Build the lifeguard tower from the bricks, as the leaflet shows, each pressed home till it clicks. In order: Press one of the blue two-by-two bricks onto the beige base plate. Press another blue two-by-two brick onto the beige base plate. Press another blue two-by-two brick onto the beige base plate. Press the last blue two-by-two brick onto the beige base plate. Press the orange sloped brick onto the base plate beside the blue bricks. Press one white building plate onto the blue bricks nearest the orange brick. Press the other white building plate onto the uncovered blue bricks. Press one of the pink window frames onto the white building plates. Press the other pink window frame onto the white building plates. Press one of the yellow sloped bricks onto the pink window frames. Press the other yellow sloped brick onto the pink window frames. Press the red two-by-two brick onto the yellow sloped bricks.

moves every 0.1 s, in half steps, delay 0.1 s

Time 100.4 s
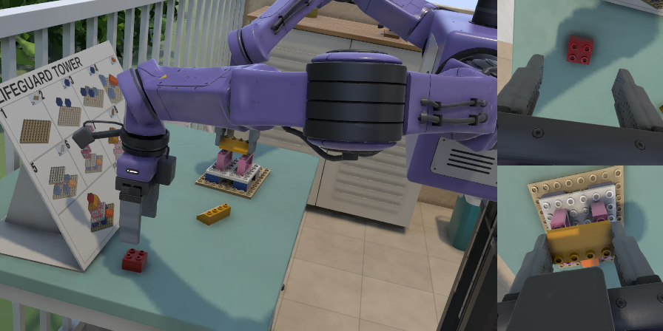C524 R509607515500600500405500530063e558516573 L473610430500600500514500599074e531533372

R500514500
R500514500
R500514500
R500516500
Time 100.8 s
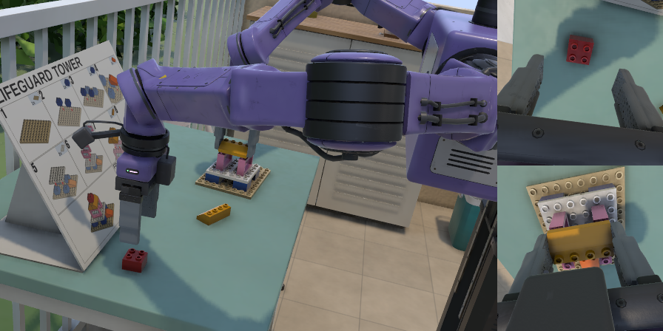C524 R509609515500600500405500530063e558518573 L473610430500600500514500599074e531533372

R502520501
R502524501
R502524501
R502526501
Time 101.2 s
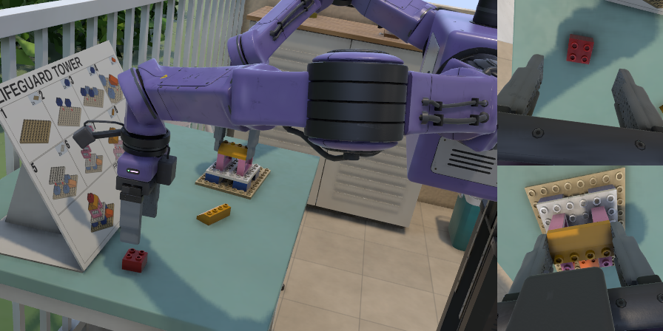C524 R509610515500600500405500530063e558519573 L474610430500600500514500599074e531533372

R502532501
R502536501
R500504500
hold
